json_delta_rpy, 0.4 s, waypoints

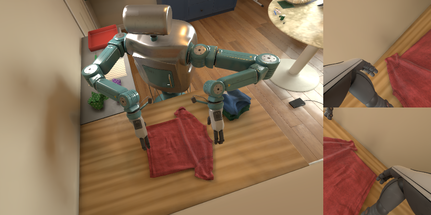R 580 114 107, 0 0 -100, 81 59 0, 89, tips 15 -5 124, 21 98 125, 4 98 126. L 442 410 108, 5 3 -100, -83 -55 -6, 89, tips 15 5 124, 21 -99 125, 4 -98 125. Base. Camera 789 379 818, -46 -30 -83, -39 91 -12

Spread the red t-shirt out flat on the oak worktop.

{"right": {"position": {"x": 6.3, "y": 18.7, "z": -31.9}, "grip": 0.91, "thumb": {"thumb_x": 0.1, "thumb_y": 0.1, "thumb_z": 0.0}, "index": {"index_x": -0.1, "index_y": -0.1, "index_z": 0.0}, "middle": {"middle_x": 0.1, "middle_y": -0.4, "middle_z": 0.0}}, "left": {"position": {"x": -8.2, "y": -24.3, "z": -27.7}, "rotation": {"roll": -1.2, "pitch": 1.5, "yaw": 1.0}, "grip": 0.92, "thumb": {"thumb_x": 0.1, "thumb_y": -0.1, "thumb_z": 0.0}, "index": {"index_x": -0.1, "index_y": 0.0, "index_z": 0.0}, "middle": {"middle_x": 0.1, "middle_y": -0.4, "middle_z": -0.1}}}
